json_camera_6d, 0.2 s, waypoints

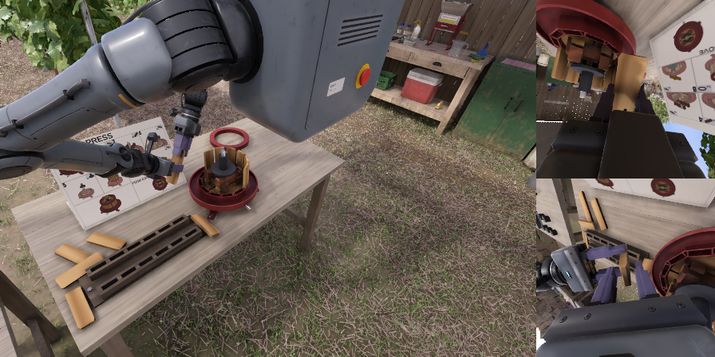R -317 -94 996, -30 95 8, 27 0 96, 34. L -338 -45 996, 27 0 96, -92 -31 25, 39. Base. Camera 1610, 8 -77 -63
{"right": {"position": [-0.317, -0.094, 0.996], "rotation": [-0.917, -0.308, 0.255, 0.269, -0.002, 0.963], "gripper": 0.034}, "left": {"position": [-0.338, -0.045, 0.996], "rotation": [-0.298, 0.951, 0.087, -0.916, -0.310, 0.254], "gripper": 0.039}, "base": [0.000, 0.000, 0.000]}

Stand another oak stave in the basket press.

{"right": {"position": [-0.319, -0.089, 0.997], "rotation": [-0.916, -0.308, 0.255, 0.271, -0.007, 0.963], "gripper": 0.000}, "left": {"position": [-0.338, -0.044, 0.996], "rotation": [-0.297, 0.951, 0.087, -0.916, -0.310, 0.255], "gripper": 0.029}, "base": [0.000, 0.000, 0.000]}
